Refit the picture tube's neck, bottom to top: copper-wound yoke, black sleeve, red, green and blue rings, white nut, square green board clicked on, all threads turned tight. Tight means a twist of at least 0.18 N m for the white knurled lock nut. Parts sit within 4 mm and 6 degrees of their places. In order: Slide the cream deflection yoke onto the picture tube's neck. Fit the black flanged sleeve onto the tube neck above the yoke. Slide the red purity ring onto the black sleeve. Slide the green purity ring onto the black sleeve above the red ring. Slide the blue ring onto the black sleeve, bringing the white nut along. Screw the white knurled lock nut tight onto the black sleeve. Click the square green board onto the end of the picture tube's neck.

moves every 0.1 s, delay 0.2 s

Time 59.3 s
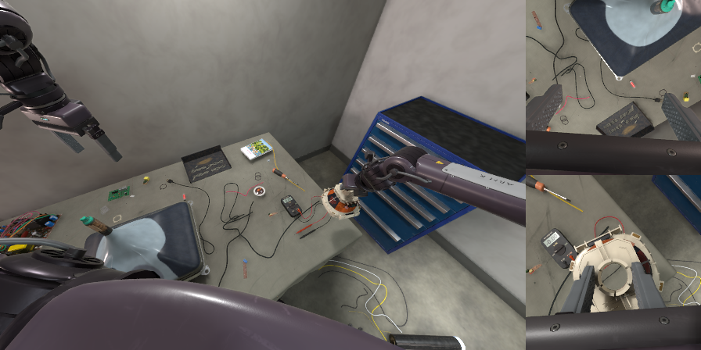C550 R586639357507589544599500484039e619550267 L397576336500600499403500526110e396496260 E515550

R496447497501514500500
R495447497501515499500e487472510
R494447496502515499500e482461510
R494447495502514499500e479454506
R494452495502513499500e478457504
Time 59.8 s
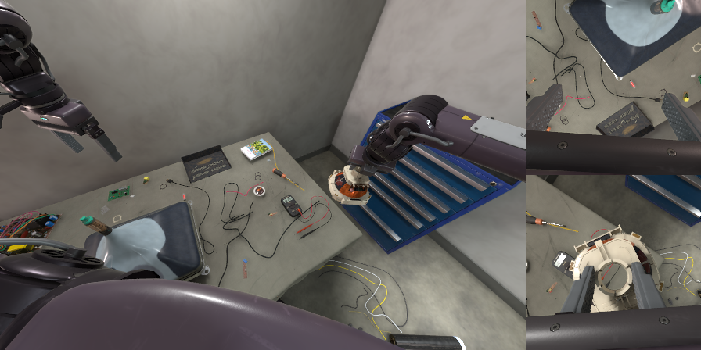C550 R584610356520589542590500457039e615536270 L397576336500600500403500526110e396496260 E515550

R494459495502511499500e478463502
R495471496502508499500e482474501
R497483497501505500500e488485501
R500492498
hold
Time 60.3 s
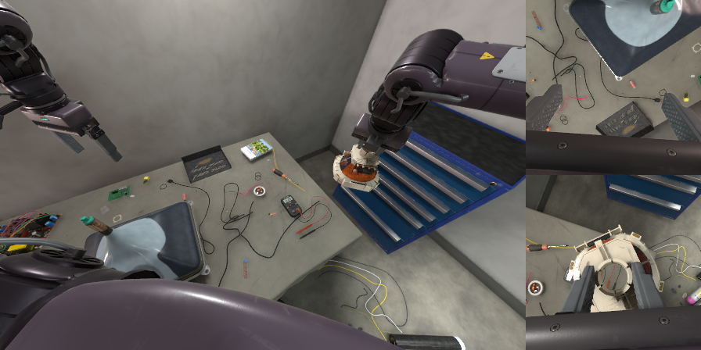C550 R581587355530587539579500439039e605515271 L397576336500600500403500526110e396496260 E515550

hold
R501499498501500500500
hold
hold
hold
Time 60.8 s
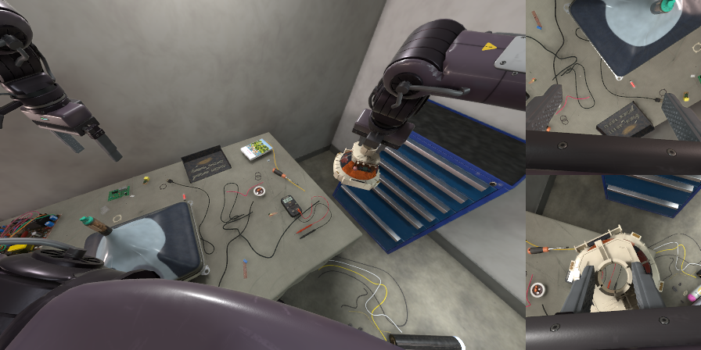C550 R580585354531587539577501437039e604513270 L397576336500600499403500526110e396496260 E515550

B499503502
B498508506
B497514511
R496498498500500499500 B495519516
B493525520
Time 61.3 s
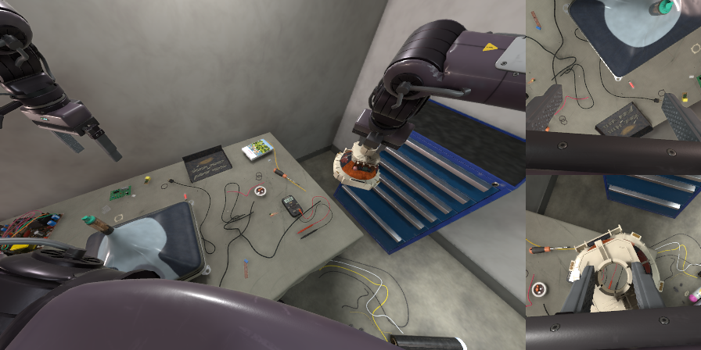C550 R580585354531587539578501437039e602513270 L396575336500600500403500526110e394496260 E515550

B492530524
B491535528
B489539532
B488542534
B487546537
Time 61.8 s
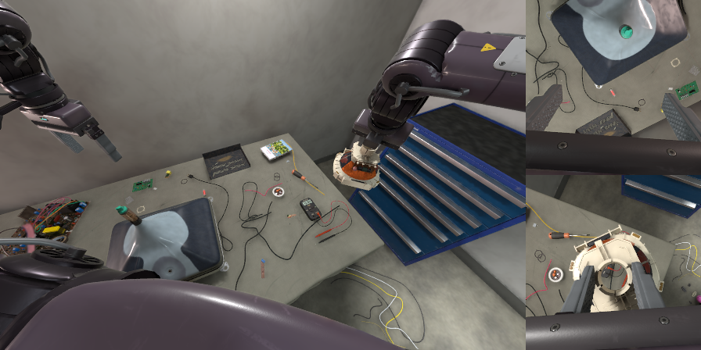C550 R580585354531587539578500437039e603513271 L396576336500600500403500526110e395496260 E515550

B486549540
B485552543
R499498498 B484554545
B483556546
B483558547
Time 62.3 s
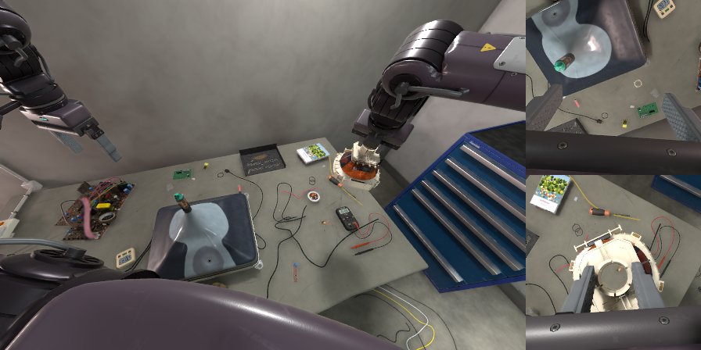C551 R580585354531587539578500437039e603513270 L396576336500600500403500526110e395496260 E515550

B483558547
B483558548
B483558548
B483557547
B484556545
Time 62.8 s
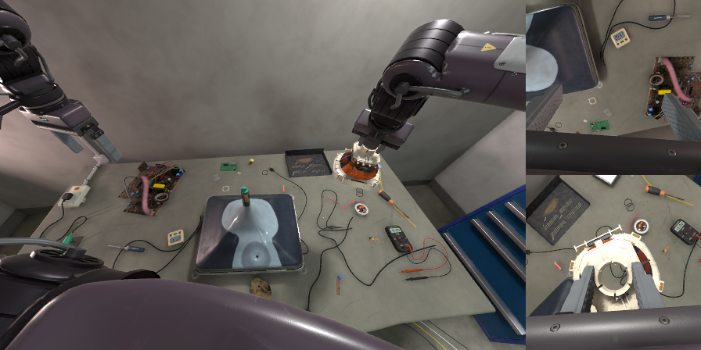C551 R580585354532586539578500437039e604513270 L397576336500600499403500526110e396496260 E515550

B484554544
B485551542
B486549540
B488546537
B488542534
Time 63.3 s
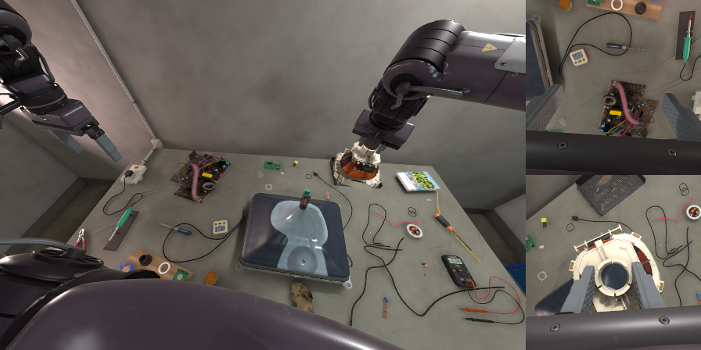C551 R580585354532586539577500437039e604513270 L397576336500600500403500526110e396496260 E515550

B489537530
B491532526
B493528523
B494524520
B495518515
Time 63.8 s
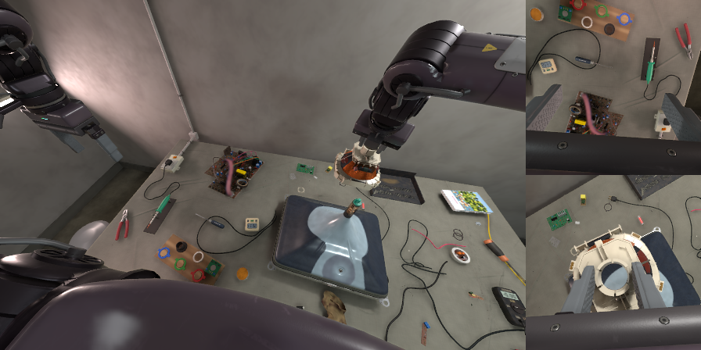C551 R581585354532586539577500437039e605513270 L397576336500600500403500526110e397496260 E515550

B497513510
B498507505
hold
hold
hold
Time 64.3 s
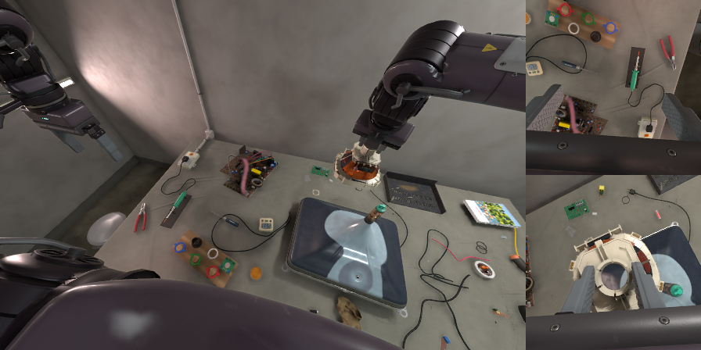C550 R581585354532586539577500437039e605513270 L397576336500600500403500526110e397496260 E515550

hold
hold
R501498494
R507499487e505495490 L500499498
R515499477e509489480
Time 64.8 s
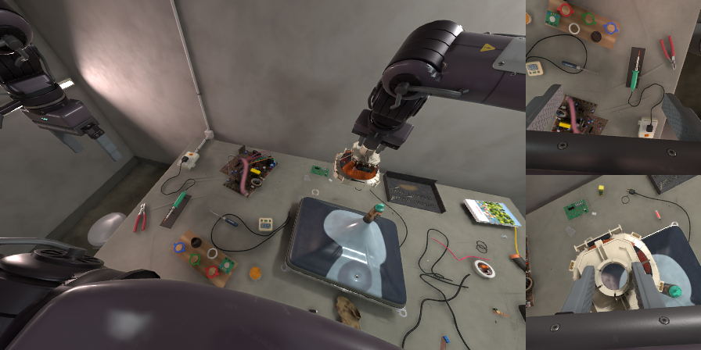C550 R580585354531587539578500437039e603513271 L396576336500600500403500526110e395496260 E515550

R522499468e513486471
R526500461e515487464
R527501458499500500500e518495463
R524502461e520505467
R520504467e518510472
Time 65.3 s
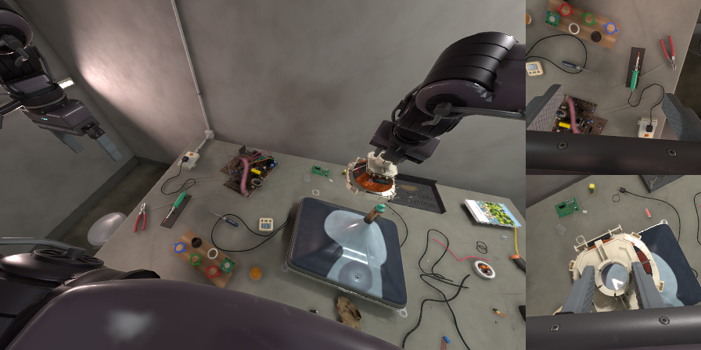C551 R587585343531586539578500437039e610508256 L397576336500600500403500526110e396496260 E515550

R513507480
R506509491
R501506497
hold
hold
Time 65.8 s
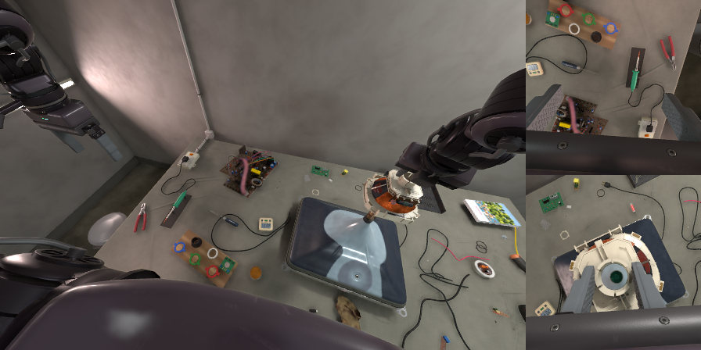C550 R598589328531587539578500437039e618512244 L397576337500600500403500526110e395496261 E515550

hold
hold
hold
R501499499
hold
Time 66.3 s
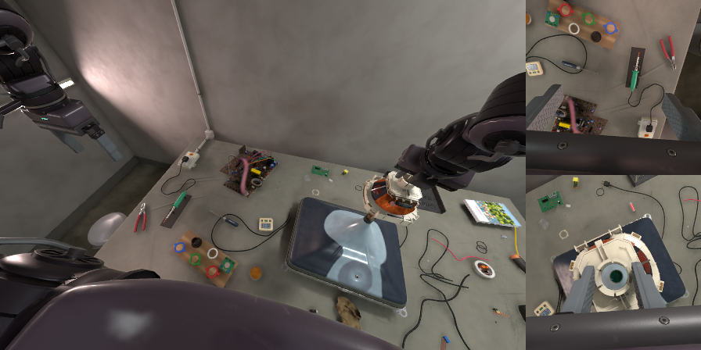C550 R597589327532587538578500437039e619512244 L397576336500600500403500526110e396496261 E515550

hold
R501499498
hold
hold
R500504498
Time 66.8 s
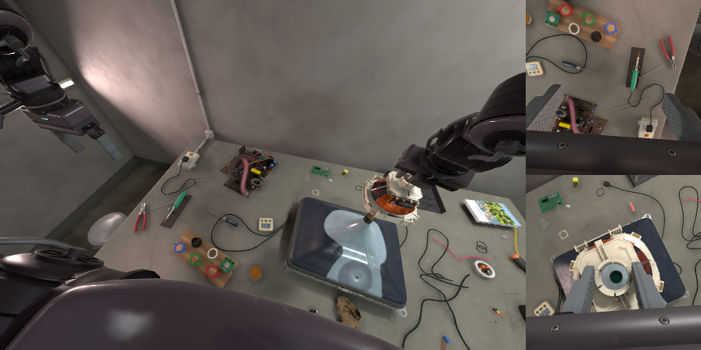C550 R598590327532587538578500437039e619512243 L397576336500600500403500526110e396496261 E515550

R499509498
R499516498
R500521498
R500522499
R500521498
